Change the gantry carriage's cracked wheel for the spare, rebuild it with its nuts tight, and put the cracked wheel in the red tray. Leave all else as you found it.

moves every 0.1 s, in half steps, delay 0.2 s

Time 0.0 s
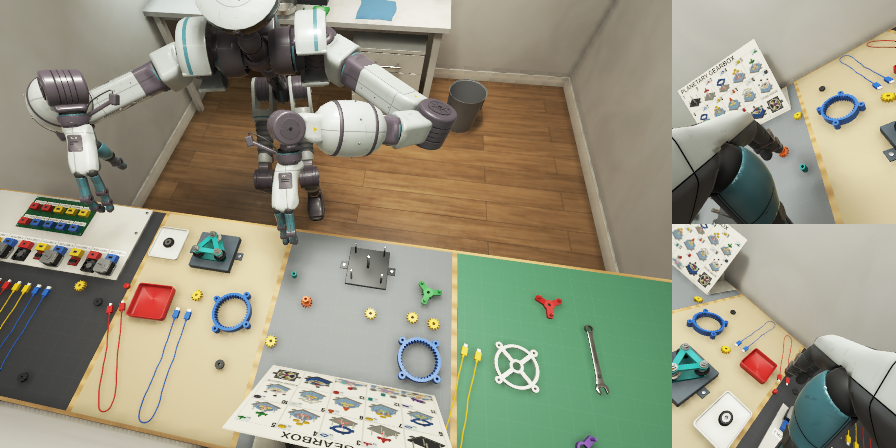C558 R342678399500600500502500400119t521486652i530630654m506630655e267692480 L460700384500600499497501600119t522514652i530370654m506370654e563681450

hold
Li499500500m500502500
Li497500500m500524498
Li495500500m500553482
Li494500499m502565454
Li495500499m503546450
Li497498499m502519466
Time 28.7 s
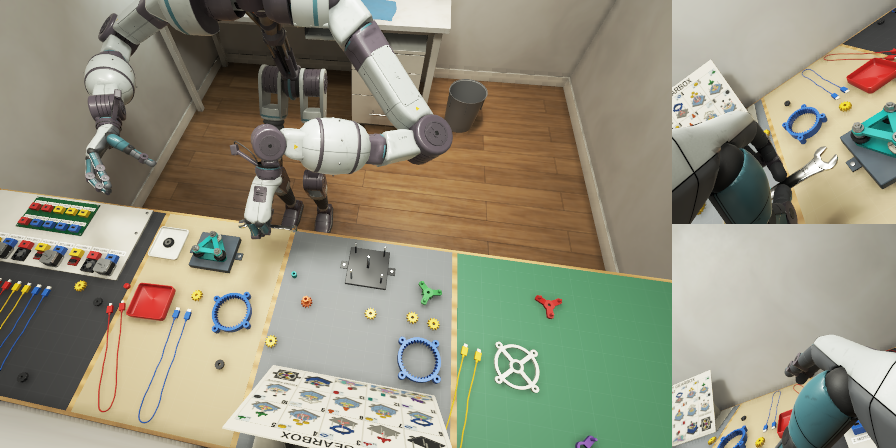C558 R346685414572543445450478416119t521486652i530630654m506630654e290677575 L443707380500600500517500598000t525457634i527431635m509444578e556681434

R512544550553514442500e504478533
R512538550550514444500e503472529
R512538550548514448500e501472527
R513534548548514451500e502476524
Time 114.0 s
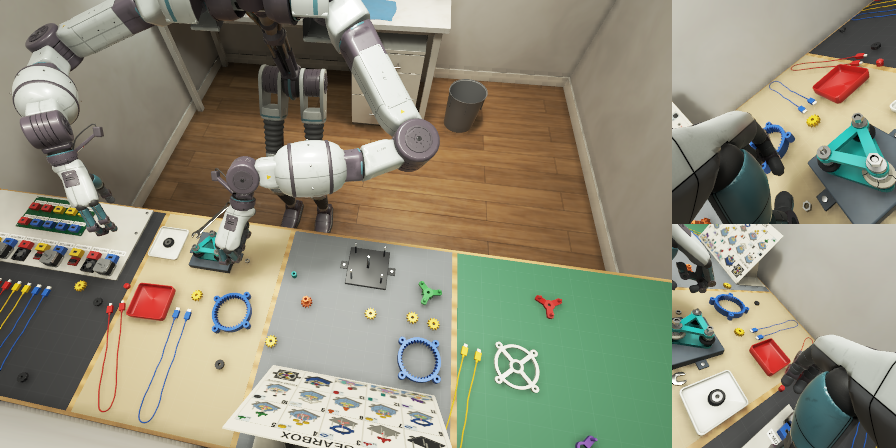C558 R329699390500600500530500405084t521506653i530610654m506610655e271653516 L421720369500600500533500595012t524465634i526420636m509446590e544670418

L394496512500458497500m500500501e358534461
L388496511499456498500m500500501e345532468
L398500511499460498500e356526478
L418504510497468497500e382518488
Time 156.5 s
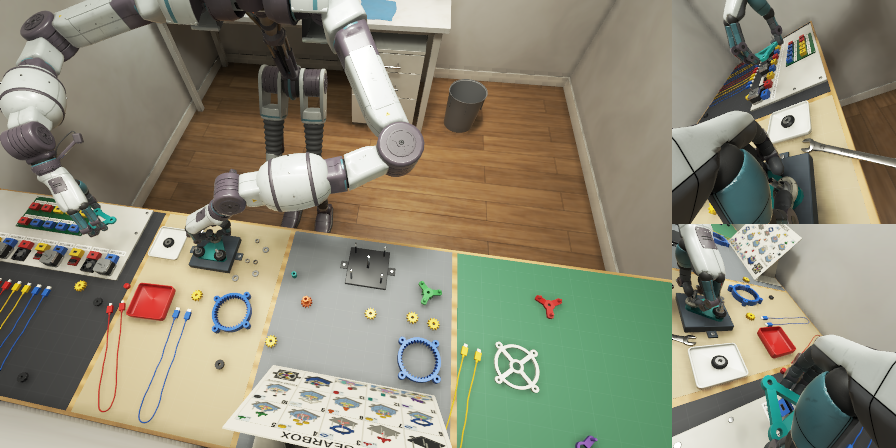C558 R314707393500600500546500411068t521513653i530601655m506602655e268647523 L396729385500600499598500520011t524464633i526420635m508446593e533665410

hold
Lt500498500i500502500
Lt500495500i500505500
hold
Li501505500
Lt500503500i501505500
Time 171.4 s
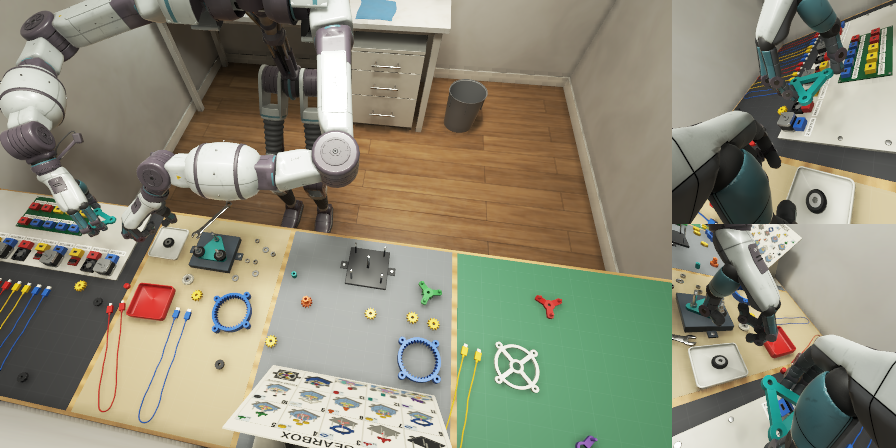C558 R314707393500600500546500411068t521513653i529600654m506601655e269647523 L357717384501600499582499557028t524476633i525408635m509446592e494661400

L500544500
L501520502
hold
hold
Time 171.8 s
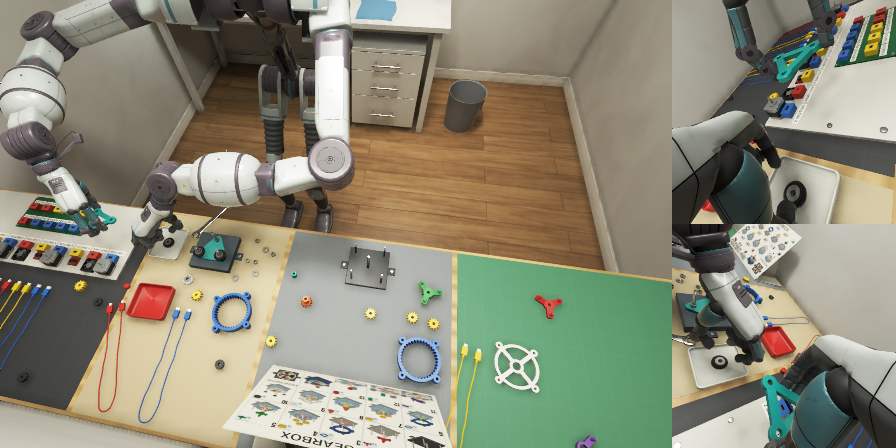C558 R314707393500600500546500411068t521513653i529600654m506601655e269647523 L355731386501600500579499561028t524476633i525408635m509446592e491669403

L500512500
L500524500
L500532500
L500528497
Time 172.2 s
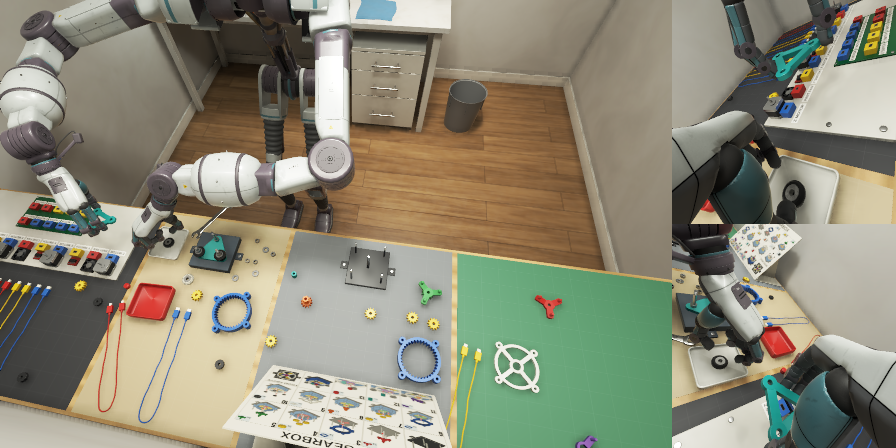C558 R314707393500600500546500411068t521513653i529600654m506601655e268647523 L355733386501600499579499561028t524476633i525408635m509446592e491670403

L502518499
L500506500
hold
hold
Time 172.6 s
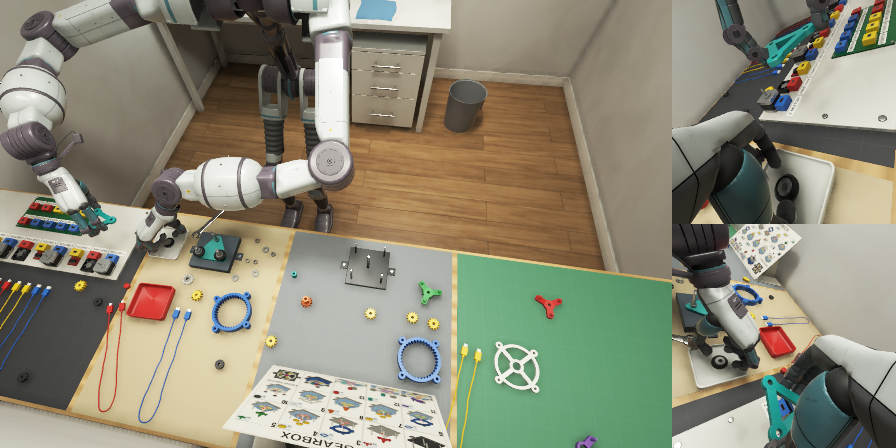C558 R314707393500600500546500411068t521513653i529600654m506601655e268647523 L356738386501600499579499561028t524476633i525408635m509446592e491673405

hold
L502504499
L502510499
L500512500
L500512500
L500512500e500500500
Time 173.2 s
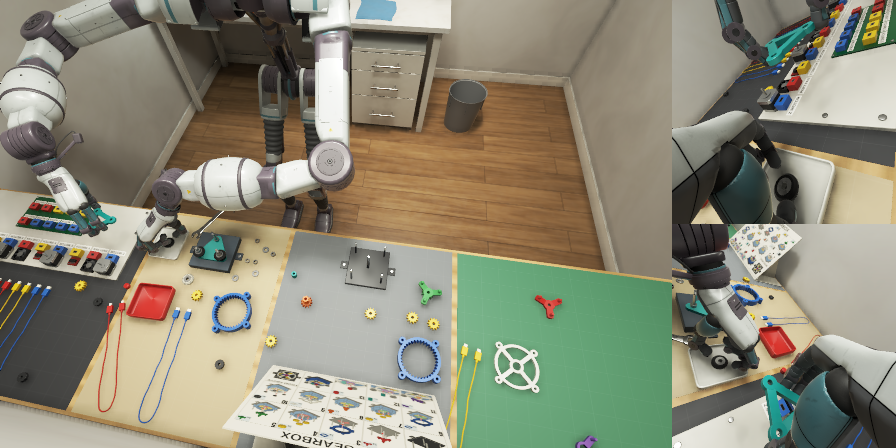C558 R314707393500600500546500411068t521513653i529600654m506601655e268647523 L356738386501600499579499561028t524476633i525408635m509446592e491673405

L500512500
L500512500
L500514500
L500498500
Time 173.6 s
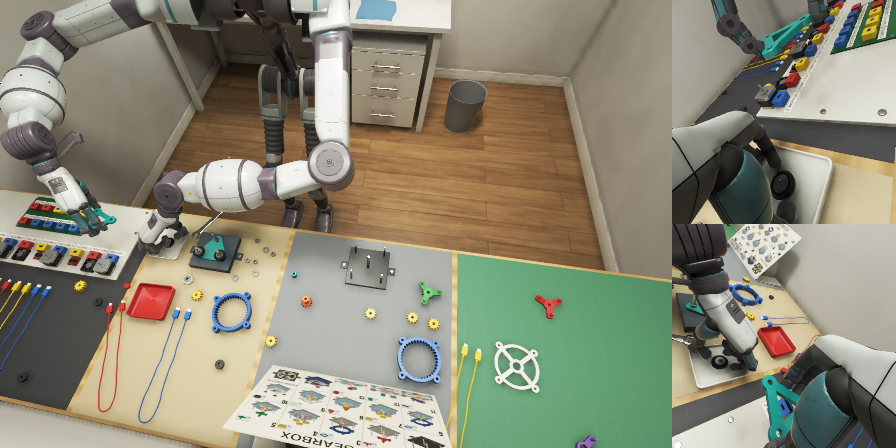C558 R314707393500600500546500411068t521513653i529600654m506601655e268647523 L356741386501600499579499561028t524476633i525408635m509446592e491674405

L501498502i499499501
Rt502521498i500487499
hold
hold
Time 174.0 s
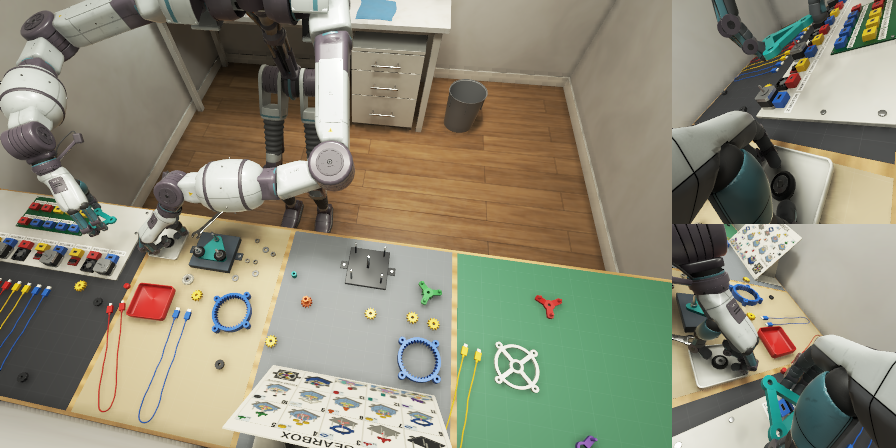C558 R314707393500600500546500411068t521513653i529600654m506601655e269647523 L355741386501600499579500561028t524476633i525408635m509446592e491674406

L500500500
Lt500497500i500503500
Lt500495500i501505500
Lt500495500
Lt500496500i501505500
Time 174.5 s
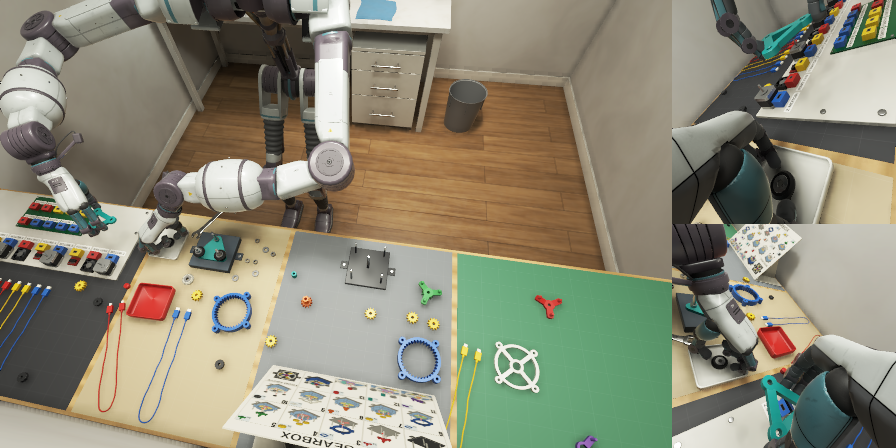C558 R314707393500600500546500411068t521513653i530600655m506601655e268647523 L355741386501600499579499561026t524474633i525410635m509446592e491674406

Li500504500
Lt500498500i500504500
Lt500498500i500504500
Lt500497500i501504500
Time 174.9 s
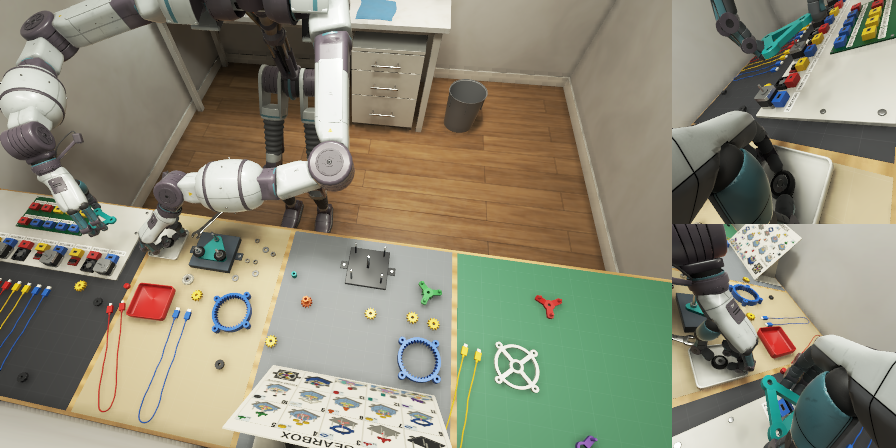C558 R314707393500600500546500411068t521513653i530600655m506601655e268647523 L355741386501600499579499561018t524469633i526416635m509446592e491674405

Lt500500499i500501500
L500502500t500498499i500502499m500500497
L500504500m500500496
Lt500496499i500503499m500500496
L500504500i501504499m500500497
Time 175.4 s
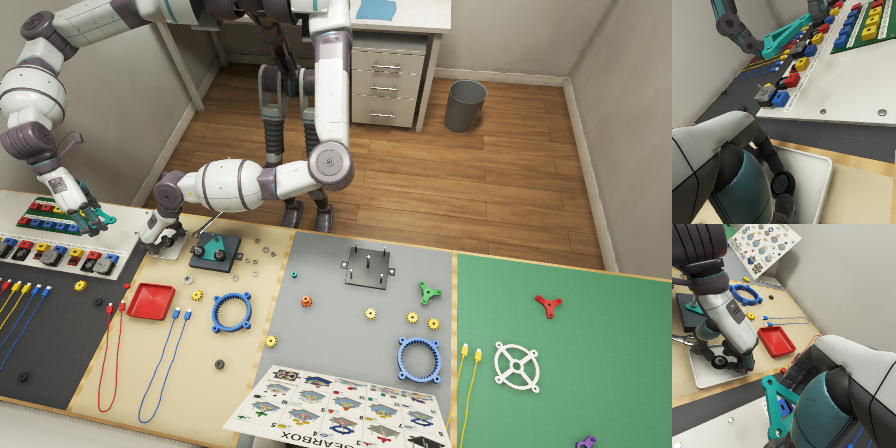C558 R314707393500600500546500411068t521513653i530600655m506601655e268647523 L355741386501600499579499561016t524468633i526418635m509446592e491674405

hold
Lm500500498
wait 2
L500494500
L500484500
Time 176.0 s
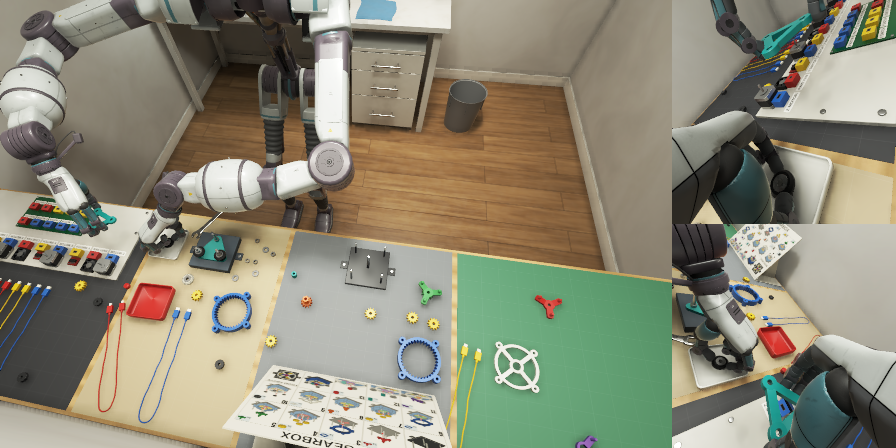C558 R314707393500600500546500411068t521513653i530600655m506601655e268647523 L355741386501600499579499561015t524467633i526418635m509446586e491674406

L500474500
L500464500
L502442499t500496499i500505499m500500498
L502418499t501495498i501506498e505456481
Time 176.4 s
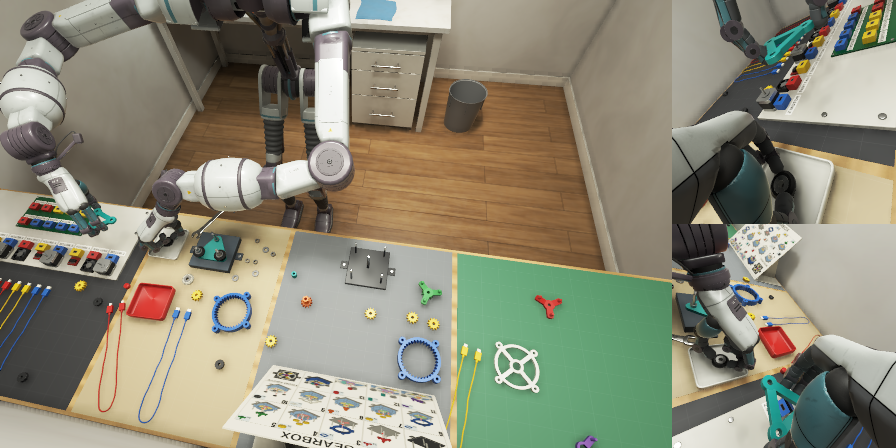C558 R314707393500600500546500411068t521513653i530600655m506601655e268647523 L355738386501600499579499561014t524467633i526418635m509446586e491673405

L507408499500502500500t501494498i501507498m500499497e510446477
L517414499502506499500
L540434498503514497500t501493497i501507497m500499497
L564452497503520497500
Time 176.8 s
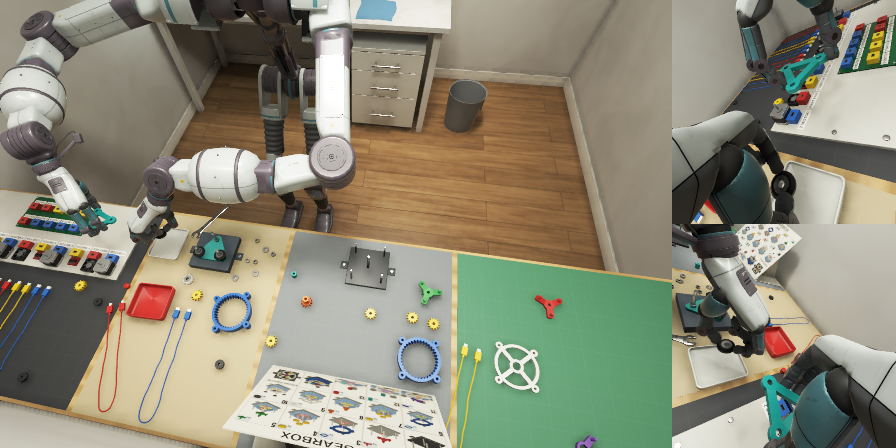C558 R314707393500600500546500411068t521513653i530600655m506601655e268647523 L356723386501600499580500561014t524467634i526419635m509445584e492665402

L587476496505526496500t501492497i501508498m500500498e588466498
L601492495506532495500e598468503
L606500494507534497500e598470510
L601502495507532497500i501507497m500499498
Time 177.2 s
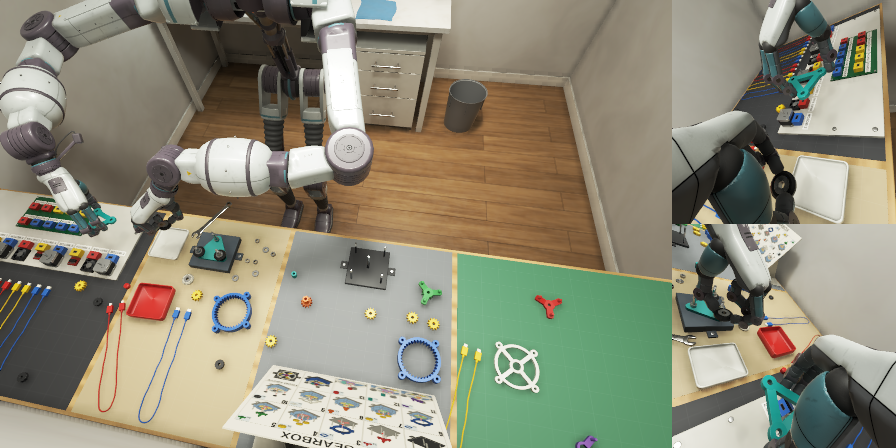C558 R314707393500600500546500411068t521513653i530600655m506601655e268647523 L368713385503600500587498550015t525467634i526420635m509445581e505658400

L591506495506528495500
L578516498506526495500
L556528499505518496500
L534536498503510497500
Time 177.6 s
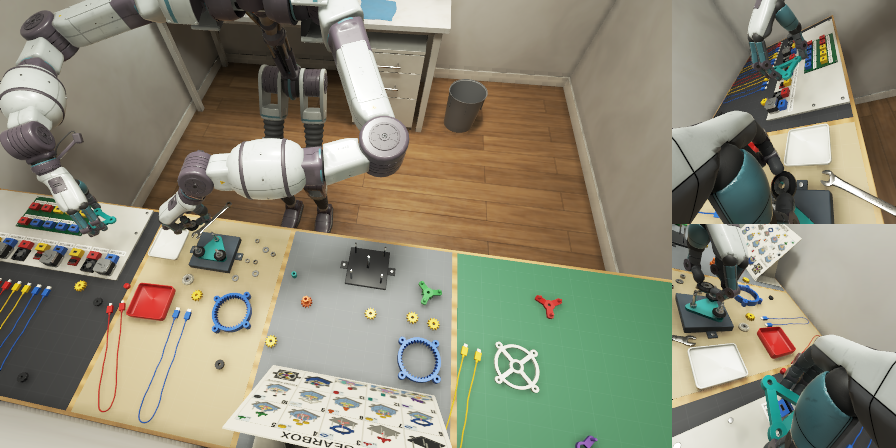C558 R314707393500600500546500411068t521513653i530600655m506601655e268647523 L388713384506600502595494529015t525467634i526420635m509444579e524653402

L516528500
L504510499502502499500
L500500500
hold
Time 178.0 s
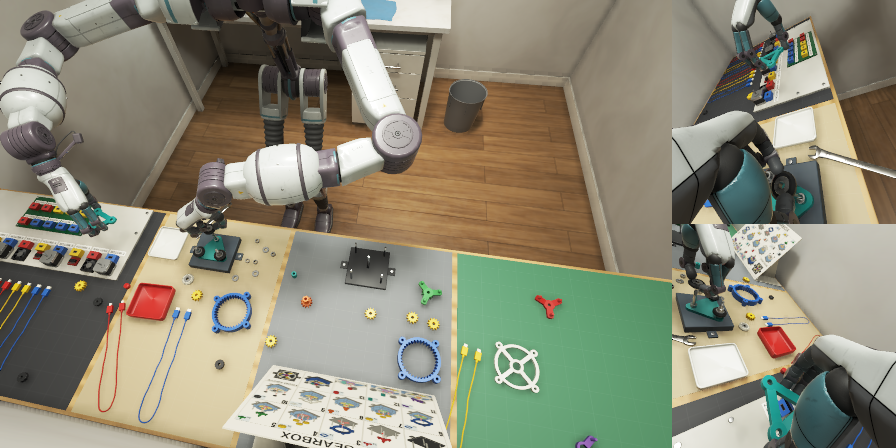C558 R314707393500600500546500411068t521513653i530600655m506601655e268647523 L397718384508600504598491520015t525467634i526420635m509444578e530654405

L500500500499500498500
L500504500499500496500
L500506500499500493500
L500508500501500492500e485488491
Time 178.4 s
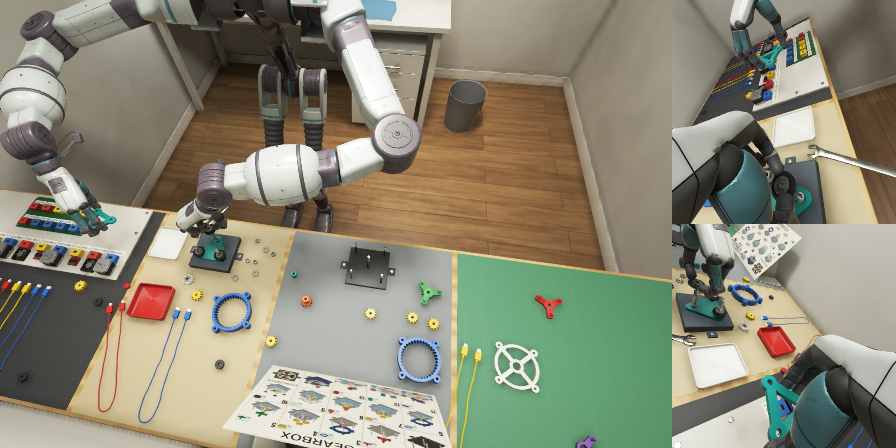C558 R314707393500600500546500411068t521513653i530600655m506601655e268647523 L397718384509600504598491520015t525467634i526420635m509444578e530654405

L497508500501500492500
hold
hold
L503500500
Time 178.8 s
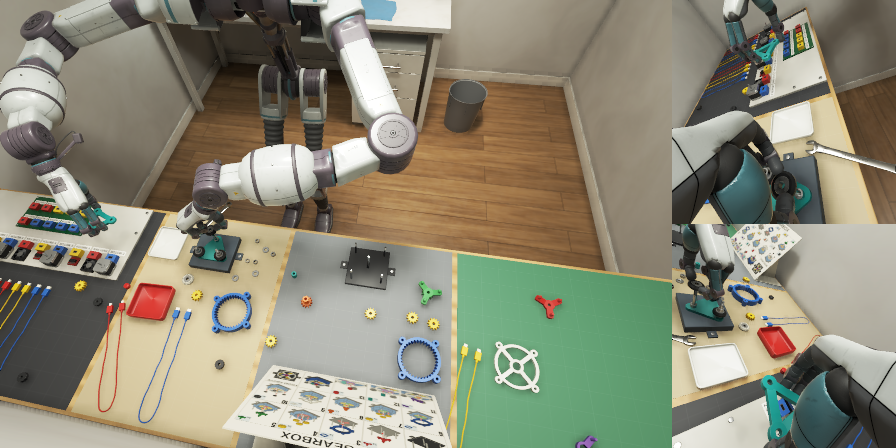C558 R314707393500600500546500411068t521513653i530600655m506601655e269647523 L397720384514599504597486520015t525467634i526420635m509444578e527652403

hold
hold
hold
L499502498
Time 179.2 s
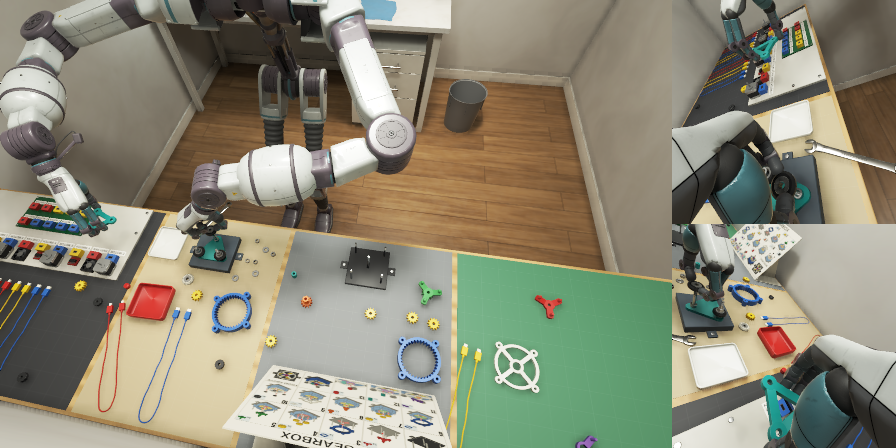C558 R314707393500600500546500411068t521513653i530600655m506601655e269647523 L397720384515599504597485520015t525467634i526420635m509444578e526652403

L499506498
L500508500
L498510501
L500508500
L500510500
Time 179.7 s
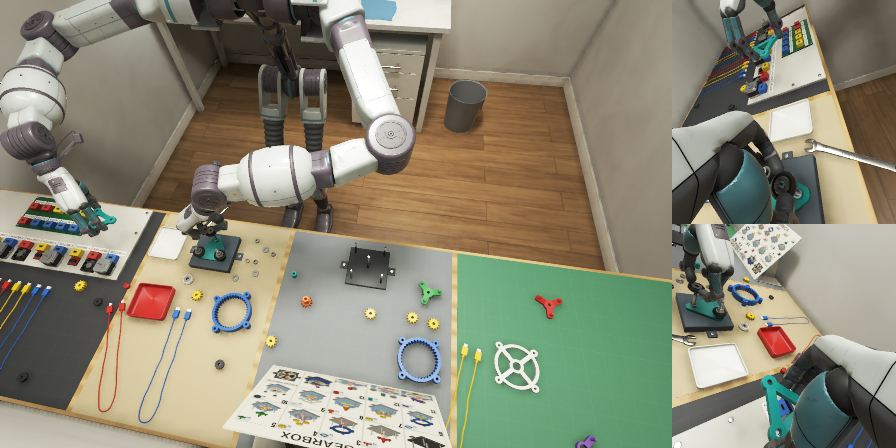C558 R314707393500600500546500411068t521513653i530600655m506601655e268647523 L397721384515599504597485520015t525467634i526420635m509444578e526653403

L500510500
L498512501t501491496
L500512500
L500512500
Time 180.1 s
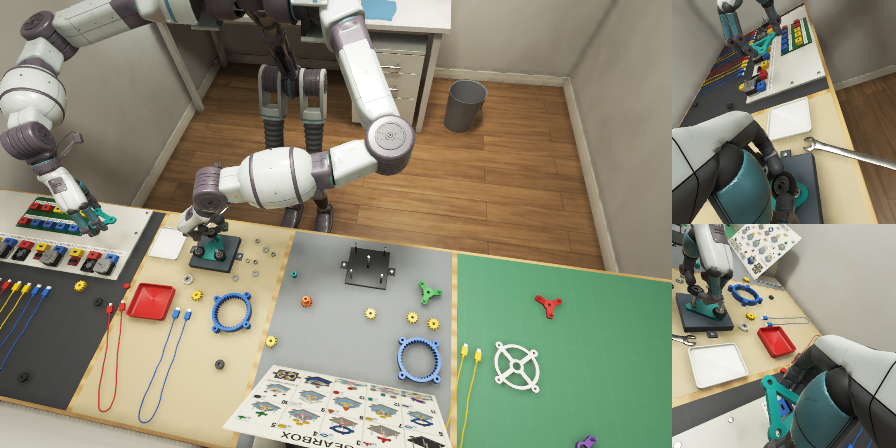C558 R314707393500600500546500411068t521513653i530600655m506601655e268647523 L397723384515599504597485520015t525467634i526420635m509444578e526654404

L500512500
L500498500
hold
hold
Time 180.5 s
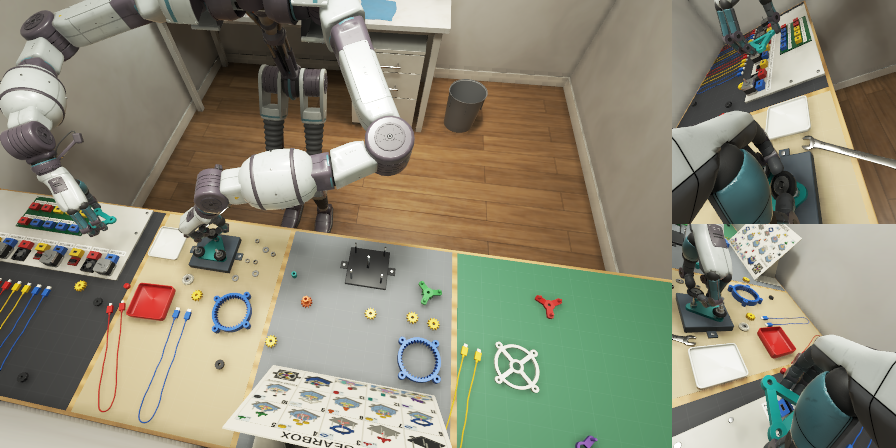C558 R314707393500600500546500411068t521513653i530600655m506601655e269647523 L397725384514599504597485520015t525467634i526420634m509444578e526655404

hold
hold
L500500500
hold
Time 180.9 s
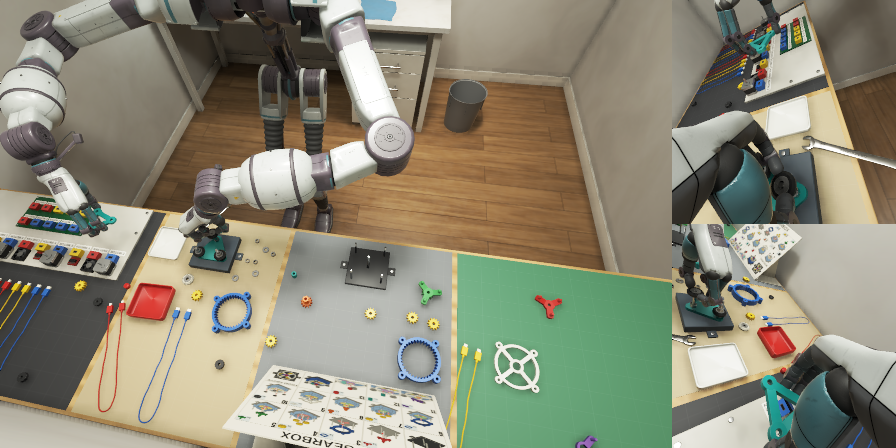C558 R314707393500600500546500411068t521513653i530600655m506601655e268647523 L397724384515599504597485520015t525467634i526420634m509444578e526655404

L500502500502500499500
L500500500503500497500t501491495i501506499
L500500500505500496500
L500502500
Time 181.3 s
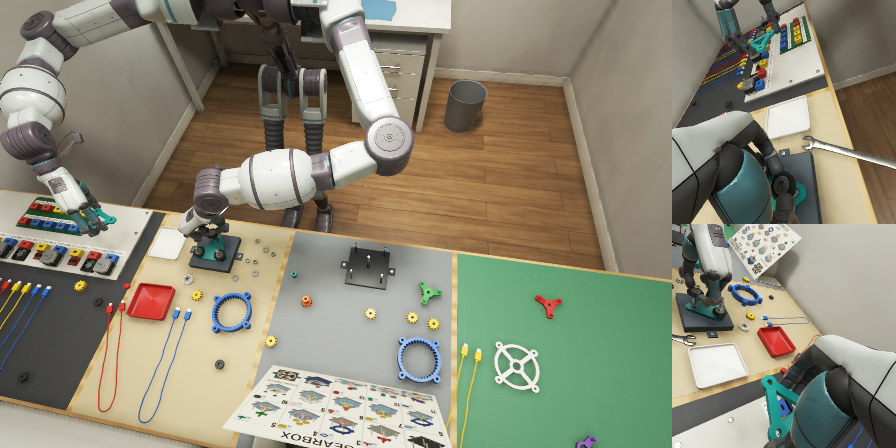C558 R314707393500600500546500411068t521513653i530600655m506601655e268647523 L397724384515599505597484520015t525467634i526420634m509444578e526655404

L500504500502500496500
L498508501
L498510501
L498512501
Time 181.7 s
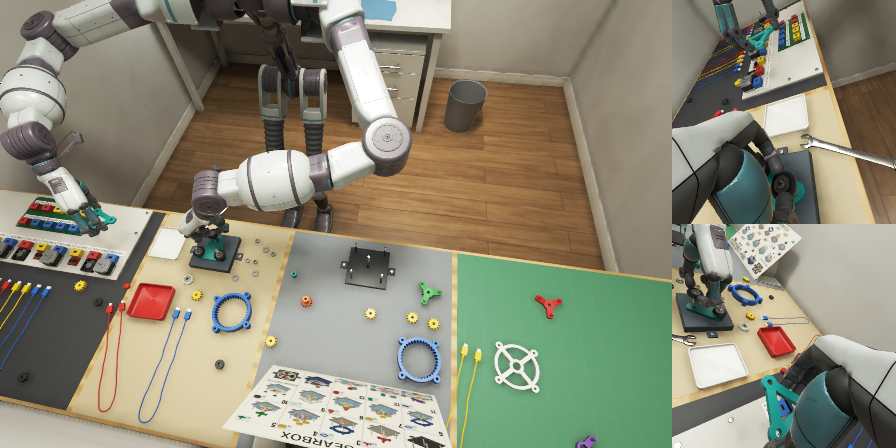C558 R314707393500600500546500411068t521513653i530600655m506601655e269647523 L397725384518598507596481520015t525467634i526419636m509444578e524655403

L498512501
L498512501
L498512501
L498514501
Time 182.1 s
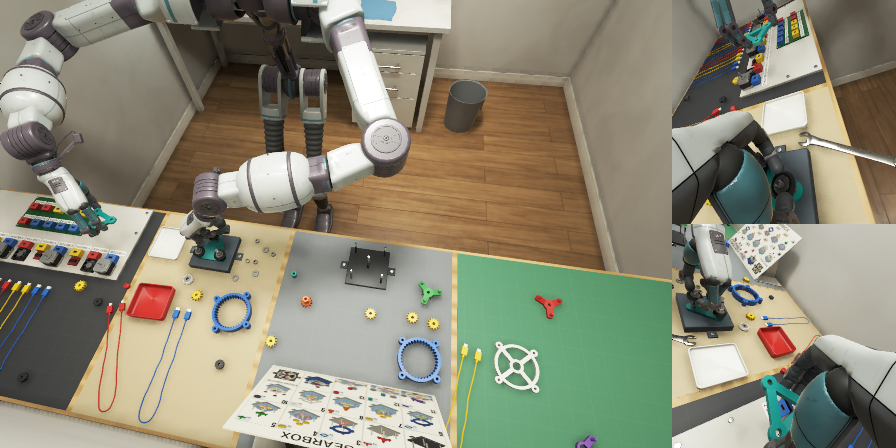C558 R314707393500600500546500411068t521513653i530600655m506601655e269647523 L397727384518598507596481520015t524467634i526419636m509444578e524656403

L498496501
hold
hold
hold
